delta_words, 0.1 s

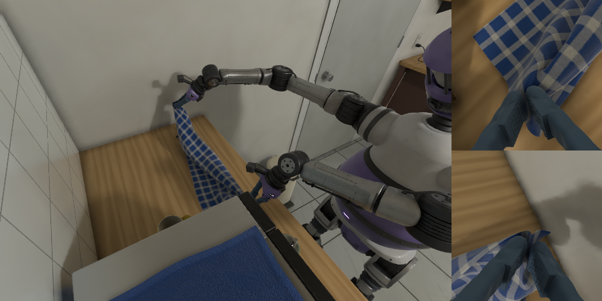R -204 568 917, -73 68 7, 9 0 100, 3. L 96 652 463, -49 87 2, 4 0 100, 2. Camera 744, 1 68 73, 100 -2 0

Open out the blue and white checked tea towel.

R right 27 down 38 away 21 tipright 4 open 3 L right 17 down 15 away 10 tipright 1 open 3
